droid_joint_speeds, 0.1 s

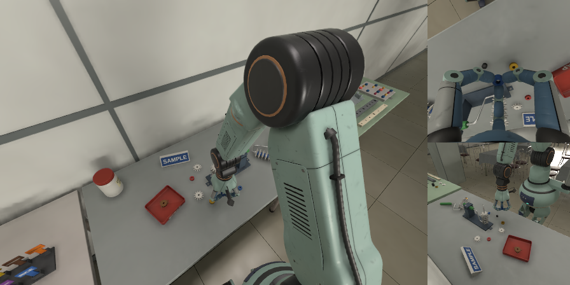R joints -5 24 130 -2 19 -45, 350 30 87, 0 0 -100, 61 79 0, 15, tips 0 -17 131, 13 7 131, -13 8 131. Torso joints 291. Base. Camera 46 182 755, 65 -24 -73, -35 -94 0

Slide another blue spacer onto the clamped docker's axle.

[0.05, -0.29, -0.48, 0.05, 0.77, -0.11, 1.00, 0.000, 0.000, 0.000, 0.000, 0.000, 0.000, 0.000, 0.000, 0.000, 0.000, 0.000, 0.000, 0.00]
